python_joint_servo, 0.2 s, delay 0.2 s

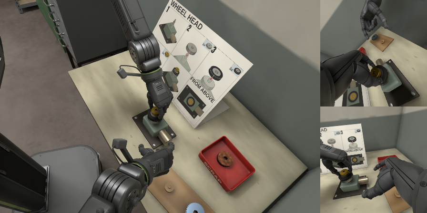R joints 18 67 -38 126 45 -35 80, 465 -169 943, 9 70 -71, 99 -13 0, 45, tips 12 -1 105, 13 79 105, 5 36 62, -9 34 55, -18 33 50. L joints 106 14 -132 96 101 -15 5, 498 -41 912, 0 0 -100, -36 93 0, 21, tips 13 -16 105, 13 -62 105, 5 -37 61, -9 -35 51, -19 -34 47. Torso joints 741. Base. Camera 374 -377 1458, 21 53 -82, 96 -25 9
right.servo_j([0.318, 1.175, -0.667, 2.206, 0.778, -0.606, 1.394])
right.gripper.move(0.045)
right.move_thumb(0.012, -0.001, 0.105)
right.move_index(0.013, 0.079, 0.105)
right.move_middle(0.005, 0.036, 0.062)
right.move_ring(-0.009, 0.034, 0.055)
right.move_little(-0.018, 0.033, 0.050)
left.servo_j([1.844, 0.248, -2.307, 1.668, 1.768, -0.256, 0.080])
left.gripper.move(0.021)
left.move_thumb(0.013, -0.016, 0.105)
left.move_index(0.013, -0.062, 0.105)
left.move_middle(0.005, -0.037, 0.061)
left.move_ring(-0.009, -0.035, 0.051)
left.move_little(-0.019, -0.034, 0.047)
torso.move(0.741)
base.move(0.000, 0.000, 0.000)

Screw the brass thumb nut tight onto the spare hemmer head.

right.servo_j([0.324, 1.173, -0.667, 2.208, 0.780, -0.614, 1.395])
right.move_index(0.012, 0.079, 0.105)
left.servo_j([1.814, 0.262, -2.220, 1.808, 0.910, -0.588, 1.298])
left.move_index(0.012, -0.063, 0.105)
left.move_middle(0.005, -0.037, 0.062)
left.move_ring(-0.008, -0.033, 0.055)
left.move_little(-0.018, -0.033, 0.049)
torso.move(0.740)
